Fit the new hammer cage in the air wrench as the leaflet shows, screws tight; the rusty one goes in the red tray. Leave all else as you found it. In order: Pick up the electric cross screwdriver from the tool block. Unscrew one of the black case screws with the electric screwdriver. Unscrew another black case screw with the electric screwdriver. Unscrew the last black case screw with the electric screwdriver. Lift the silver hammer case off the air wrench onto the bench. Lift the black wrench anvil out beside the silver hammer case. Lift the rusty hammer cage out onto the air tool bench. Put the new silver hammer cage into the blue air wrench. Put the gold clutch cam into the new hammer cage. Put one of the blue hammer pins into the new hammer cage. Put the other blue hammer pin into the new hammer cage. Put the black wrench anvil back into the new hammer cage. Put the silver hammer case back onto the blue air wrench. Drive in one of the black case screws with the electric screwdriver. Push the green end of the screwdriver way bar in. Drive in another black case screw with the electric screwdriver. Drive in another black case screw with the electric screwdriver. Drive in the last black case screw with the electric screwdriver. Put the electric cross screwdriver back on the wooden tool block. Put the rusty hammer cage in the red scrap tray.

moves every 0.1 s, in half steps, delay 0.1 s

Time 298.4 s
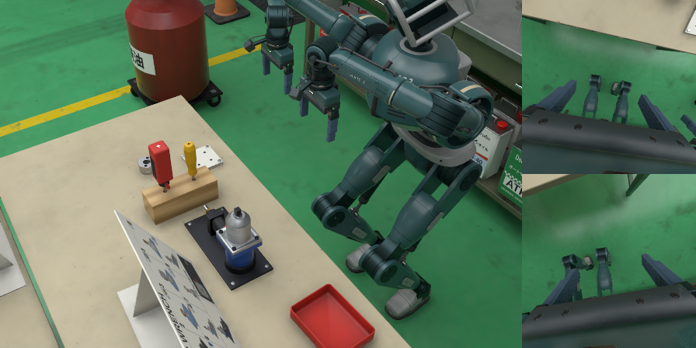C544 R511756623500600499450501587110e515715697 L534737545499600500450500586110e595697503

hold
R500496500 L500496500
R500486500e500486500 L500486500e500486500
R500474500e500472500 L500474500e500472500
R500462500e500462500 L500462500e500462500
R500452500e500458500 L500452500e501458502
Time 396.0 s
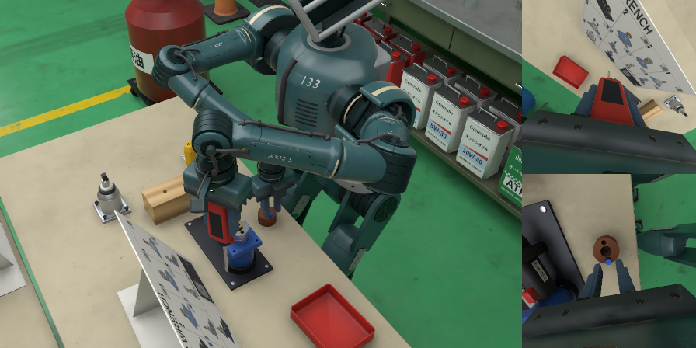C544 R504782511500600500585500553024e447695548 L480703430501600502412500548042e552670433

R500510500e501506498
hold
hold
hold
R498500501500500500475
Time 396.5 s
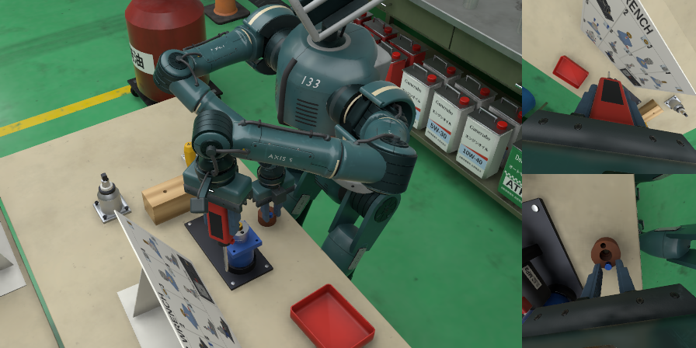C544 R504785511500600500585500553024e447697547 L480703430501600502412500548042e552670433

hold
R500500500
hold
hold
hold
hold
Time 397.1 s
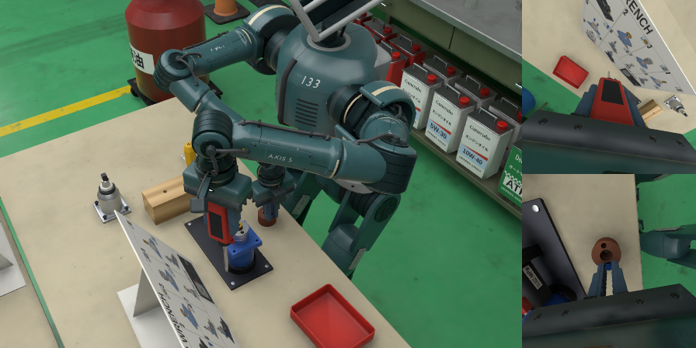C544 R503785511500600500585500552010e447697547 L480703430501600502412500548042e552670433

hold
R500480500
R500456500
R497432497
R492418488
R484414465
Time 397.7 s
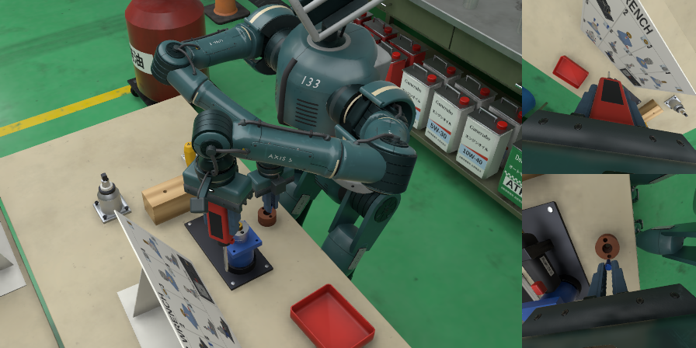C544 R503774511500600500585500553010e446692549 L480703430501600502412500548042e552670433

R473418443
R468426430
R466430424
R463434421
R462442417
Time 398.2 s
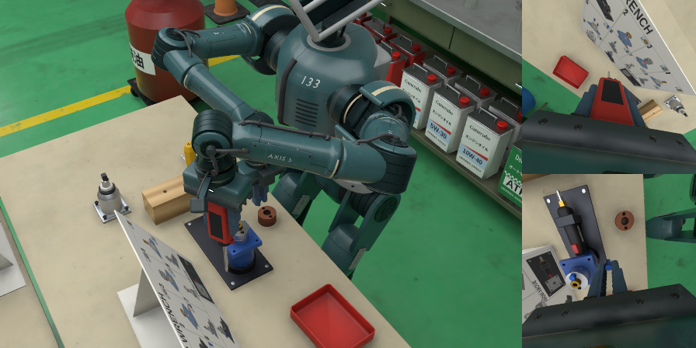C544 R496753494501600500585499553010e447684550 L480703430501600502412500548042e552670433

R464470417
R465502421
R476530445
R488544472499502502500
R496534493
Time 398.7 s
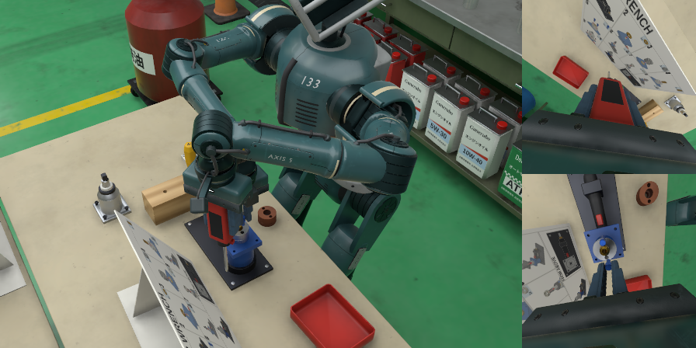C544 R487751475501600500585499553010e454686543 L480703429501600502412500548042e552670433

hold
hold
R500500500
hold
R500502500
R500504500
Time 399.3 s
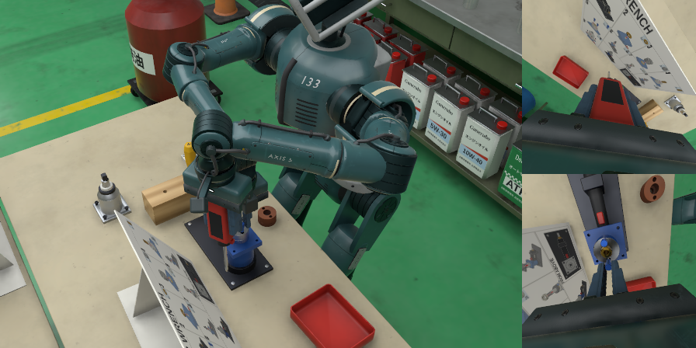C544 R487753475500600500585500552010e455689542 L480703430501600502412500548042e552670433

R500506500
R500508500
R500510500
R500510500
R502510499
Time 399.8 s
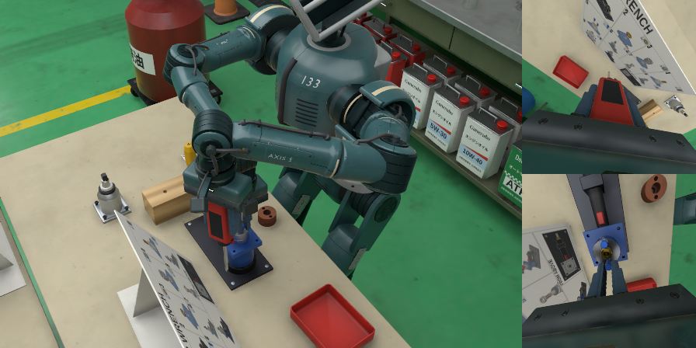C544 R487756475500600500585500552010e455690542 L480702430501600502412500548042e552670433

R502510499
R500510500
R500510500
R501510502
R501508502
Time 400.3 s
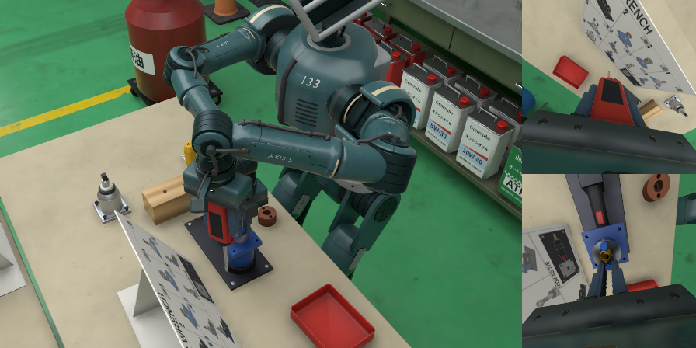C544 R487758475500600500585500552010e454691541 L480703430501600502412500548042e552670433

R500504500
R500504500
hold
hold
R500500500
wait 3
R500500500500500500511
hold
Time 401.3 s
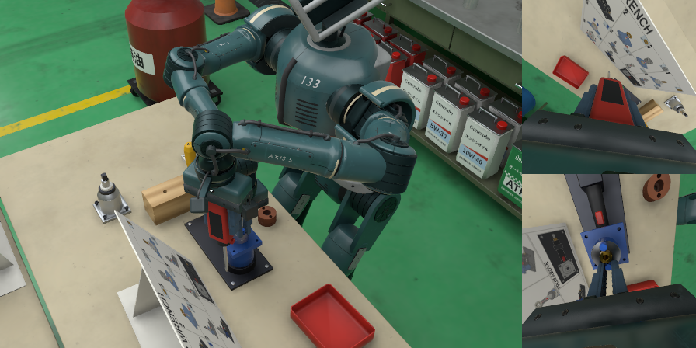C544 R487759475500600500585500552010e454691541 L480703430501600502412500548042e552670433

hold
hold
R500490500
R496466501
R486450508500500500516
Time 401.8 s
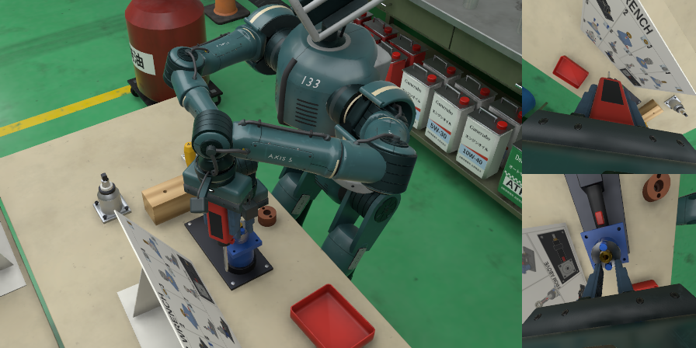C544 R487758475500600500585500552021e455691541 L480703430501600502412500548042e552670433

R466456520
R443472533
R423490543
R412502550
R411508552
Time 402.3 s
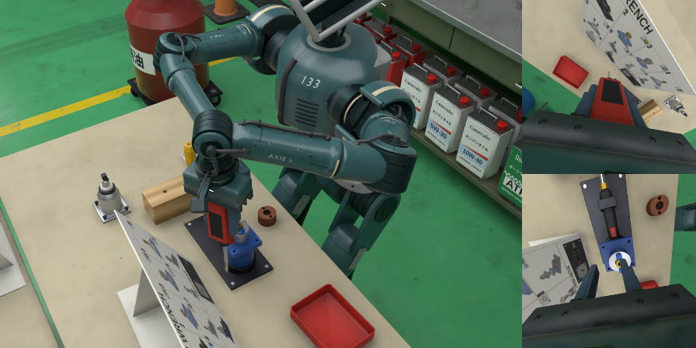C544 R475749481500600500585500552037e447686550 L480703430501600502412500548042e552670433

R411510552
R411510552
R411510552
R411510552
R411510552
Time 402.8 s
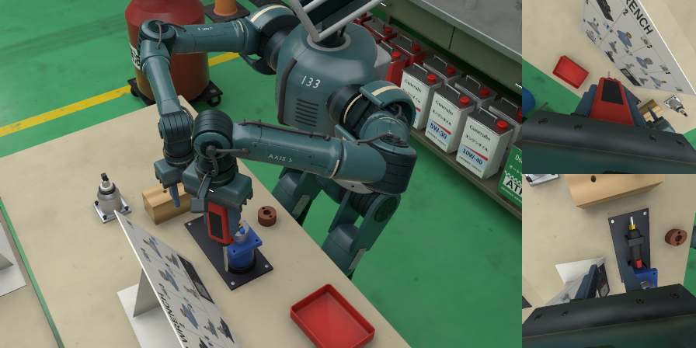C544 R451751496500600499585500552037e435688569 L480703430501600502412500548042e552670433

R410508551
R410508551
R411510552e487504549
R409510553502500501500
R410508551
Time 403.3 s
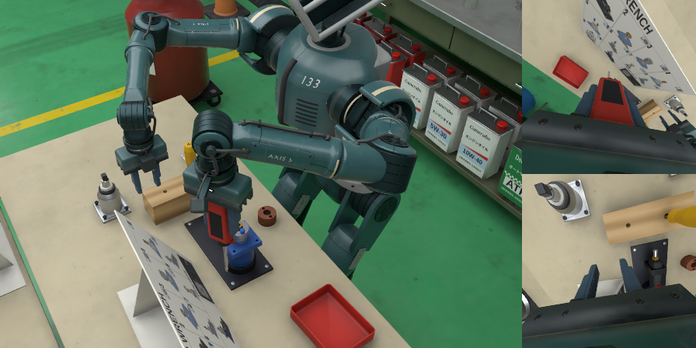C544 R426754510501600500585500552037e429691585 L480702430501600502412500548042e552670433

R410510551
R411510552
R418508548
R434506540
R454504528
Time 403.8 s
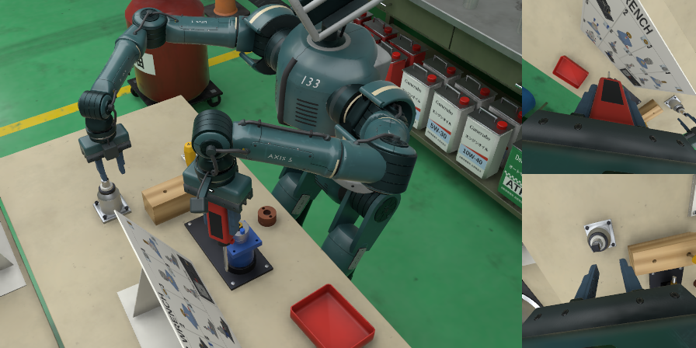C544 R402756524500600500585500552037e427694594 L480703430501600502412500548042e552670433

R477502513
hold
hold
hold
hold
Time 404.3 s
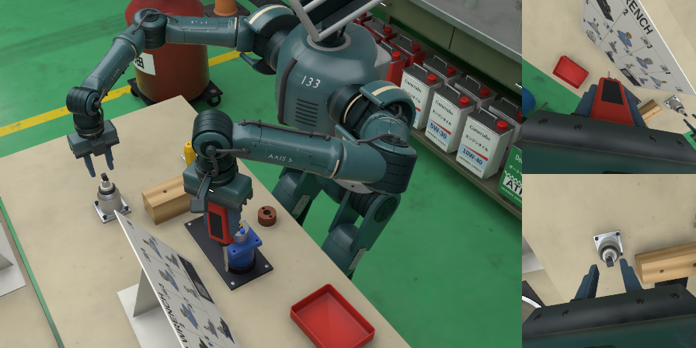C544 R396757528500600500585500552037e427695595 L480703430501600502412500548042e552670433

R502524499
R504546499
R502554499
R502546499
R502528501
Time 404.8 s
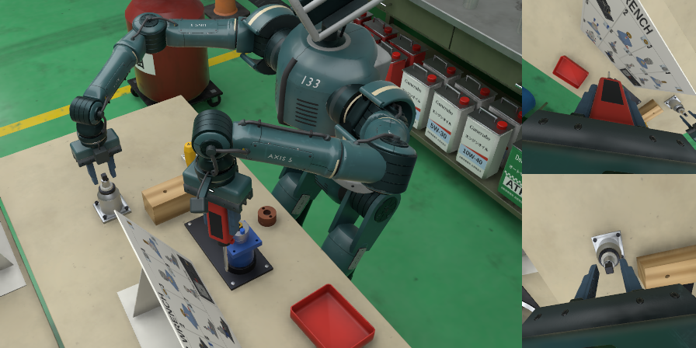C544 R396765527500600500585500552037e427699595 L480703430501600502412500548042e552670433

hold
hold
R500500500500500500469
hold
hold
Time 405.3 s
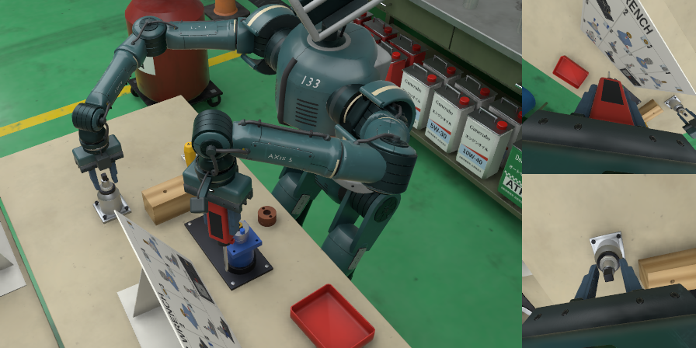C544 R396768528500600500585500552034e427700595 L480703430501600502412500548042e552670433

hold
hold
hold
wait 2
R500480500
R505460496
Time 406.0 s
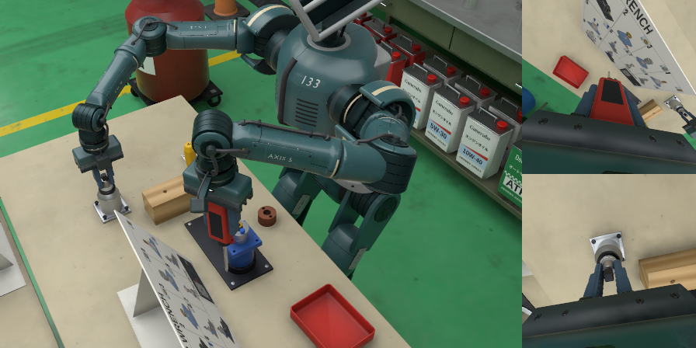C544 R396768527500600500585500552019e427700595 L480703430501600502412500548042e552670433

R521448488
R541450478e505466495
R565462465
R583476456
R590482451
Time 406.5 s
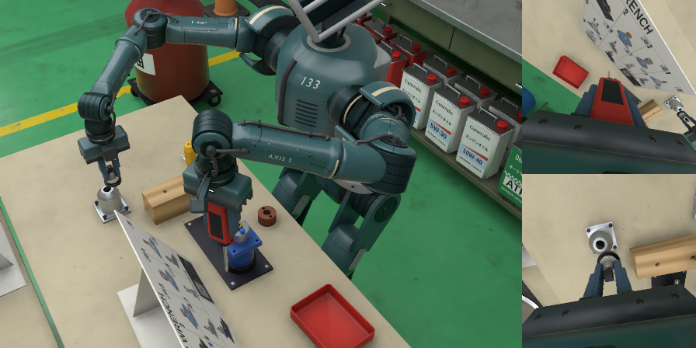C544 R405757523500600500585500552019e428694593 L480703430501600502412500548042e552671434

R591482449
R591482449
R592482451
R592482451
R592482451
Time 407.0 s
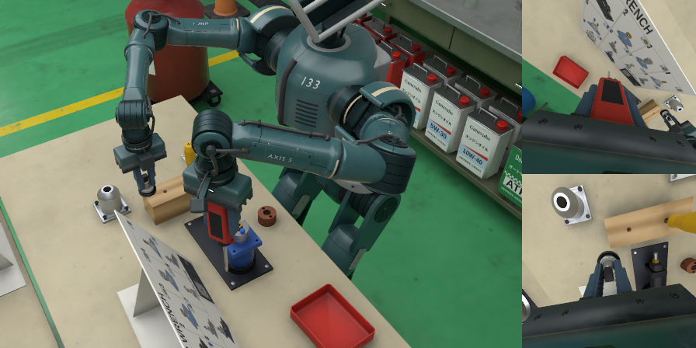C544 R430753509500600501585500552019e430690583 L480703430501600502412500548042e551670434

R592482451
R592482451498500499500e525478443
R592482451e530482437
R590482451e534488436
R590484451e540490435
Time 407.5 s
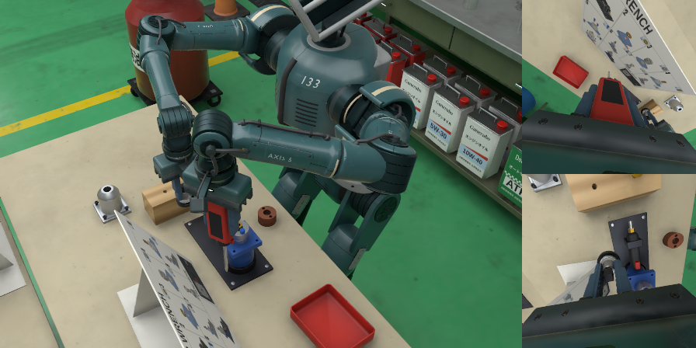C544 R455748495500600500585500552019e436686567 L480702430501600502412500548042e552670433

R590482449
R588486452
R584490457
R560502468
R534512482
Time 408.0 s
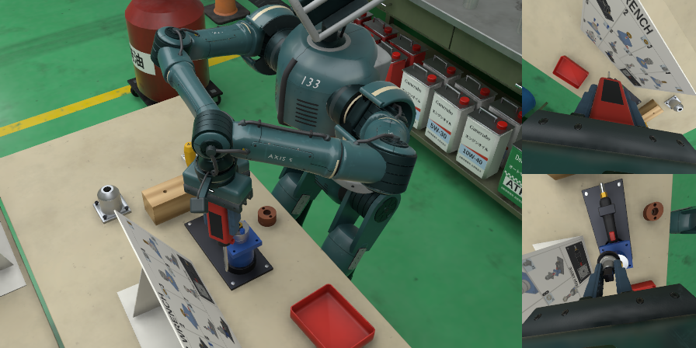C544 R479745482500600500585500552019e448684550 L480703430501600502412500548042e552670433

R514512492
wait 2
R501498502
hold
R500500500
R500502500
